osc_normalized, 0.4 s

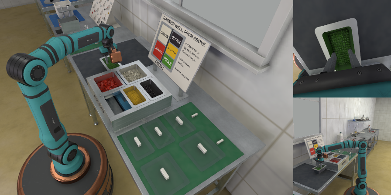R 435 458 75, 0 0 -100, 95 30 0, 38. Base. Camera 430 -716 887, 15 68 -72, 98 -22 0

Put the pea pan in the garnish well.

[-0.001, 0.002, -0.074, 0.000, 0.000, 0.000, 0.31, 0.000, 0.000, 0.000]
